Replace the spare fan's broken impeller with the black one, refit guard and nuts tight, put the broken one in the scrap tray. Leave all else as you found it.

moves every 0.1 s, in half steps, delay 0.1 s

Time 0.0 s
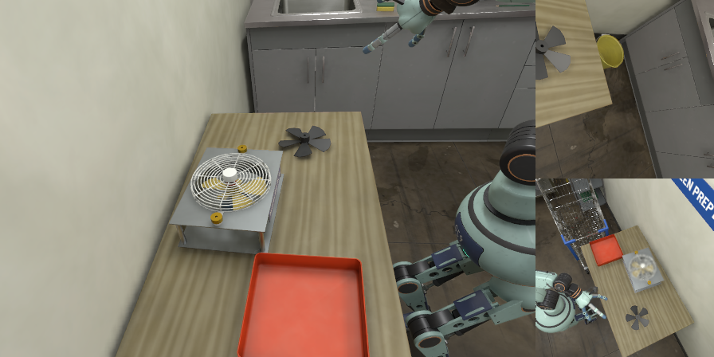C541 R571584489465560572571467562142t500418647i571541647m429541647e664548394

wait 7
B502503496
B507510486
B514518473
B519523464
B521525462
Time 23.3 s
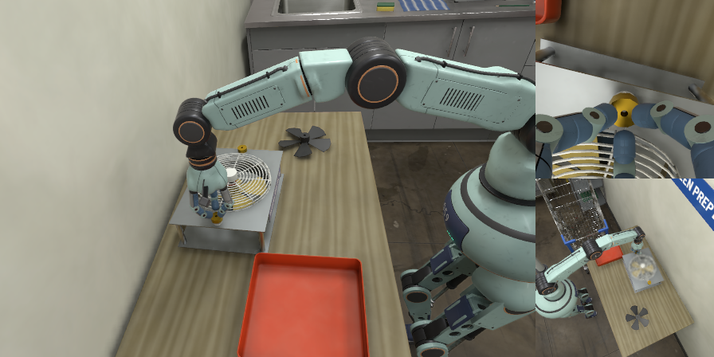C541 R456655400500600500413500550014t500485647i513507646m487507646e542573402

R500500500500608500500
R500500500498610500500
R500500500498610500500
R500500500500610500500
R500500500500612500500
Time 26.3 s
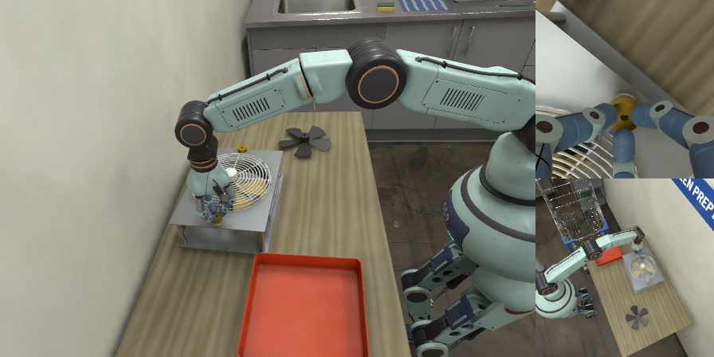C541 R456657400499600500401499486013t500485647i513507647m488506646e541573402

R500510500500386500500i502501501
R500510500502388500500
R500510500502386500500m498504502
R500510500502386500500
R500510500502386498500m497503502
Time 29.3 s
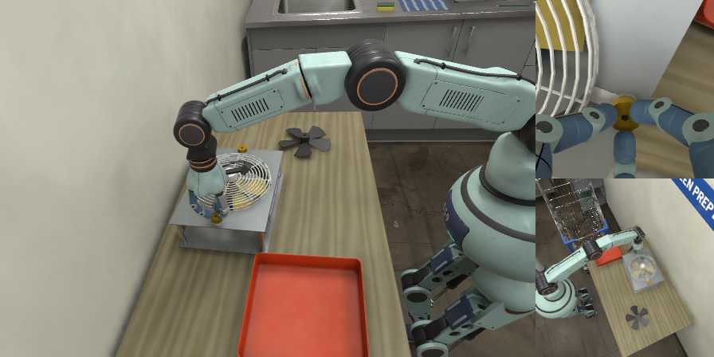C541 R456657400500600500464500407015t500485647i515505647m486508647e541574402

R498504500498606500500i500506502
R498504500498604500500i500506501
R500502500500606500500
R500502500500606500500i501505501
R500502498500604500500
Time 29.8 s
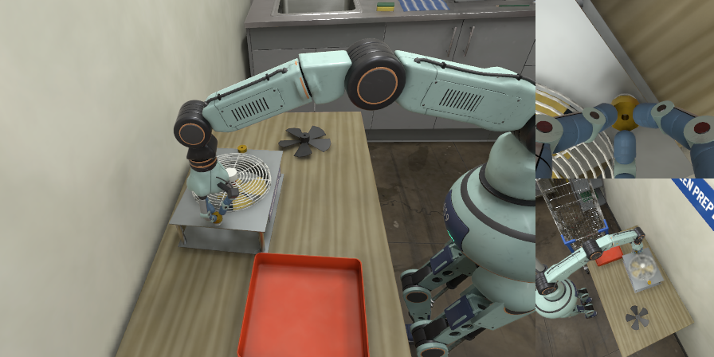C541 R456657400500600500402500480016t500485647i514509647m487508647e541574402

R500500500500606500500i500499499
R500500500500606500500i499497499
R500500500500606500500i499497499
R500498500500606500500
R500498500500606500500
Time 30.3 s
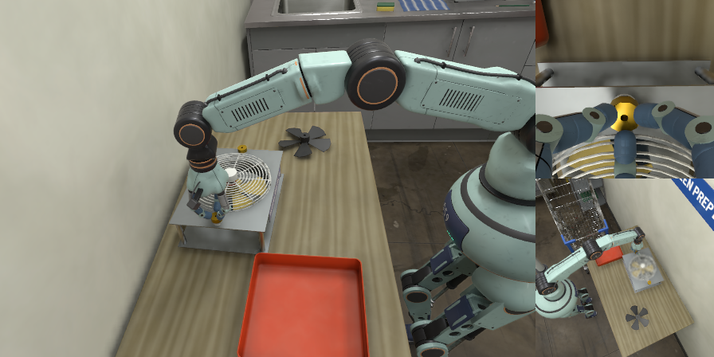C541 R456657400500600500430500571015t500485647i514509647m487508646e541574402

R500498500500606500500
R500500500498606500500
R500500500498606500500
R500500500500606500500
R500498500500604500500
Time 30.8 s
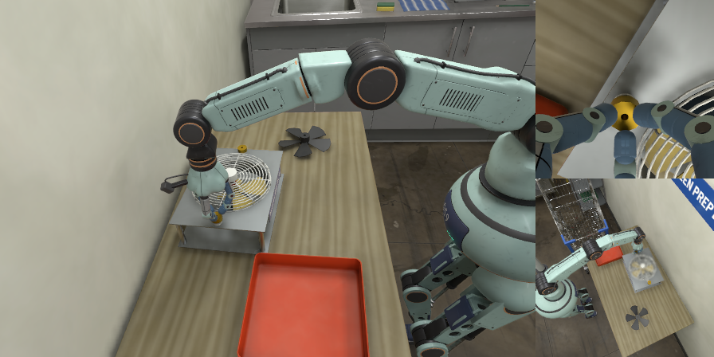C541 R456656400500600500531500595015t500485647i514508647m487508646e541574402

R500498500500606500500
R500500500500602500500
R500500500500592500500
R500498500500576500500
R500498500500554500500
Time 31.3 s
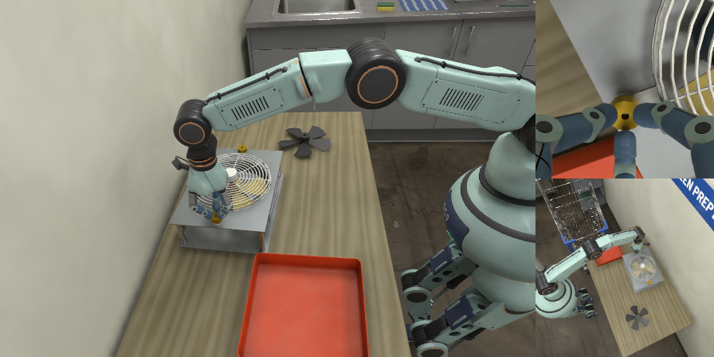C541 R456656400500600500591500542015t500485647i514508647m487508646e541573402

R500502500500534500500
R500508500500516500500
R500514500500500500500
R500510500500472500500
R500508500500442500500i500499500
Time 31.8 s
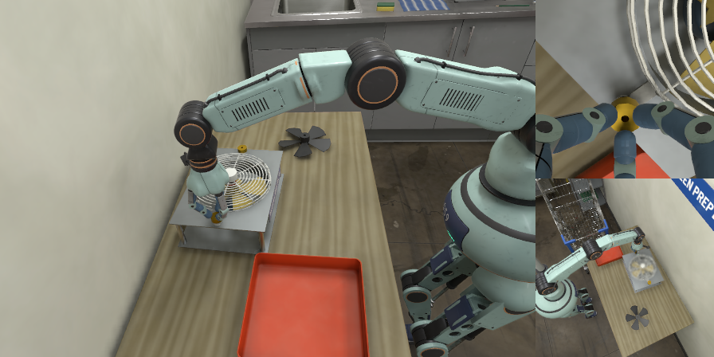C541 R456657401499600500597501525015t500485647i513508646m487507646e541574402

R500508500500416500500
R500508498500398500500
R498508498500390500500m500501501
R498508500500386500500
R500508500500388500500i500498501
